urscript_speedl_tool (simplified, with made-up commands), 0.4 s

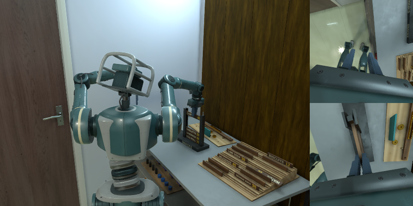R 261 687 1777, -9 99 14, 84 0 54, 7. L -144 549 1634, 0 100 0, 100 0 2, 36. Base. Camera 918, 0 32 95, 100 1 0

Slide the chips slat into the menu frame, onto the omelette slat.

right: speedl(in_tool([-0.028, 0.000, 0.168, 0.00, 0.00, 0.00]), a=5)
right: rq_move(255)
left: speedl(in_tool([0.000, 0.000, 0.000, 0.00, 0.00, 0.00]), a=5)
left: rq_move(171)
set_base([0.000, 0.000, 0.000])
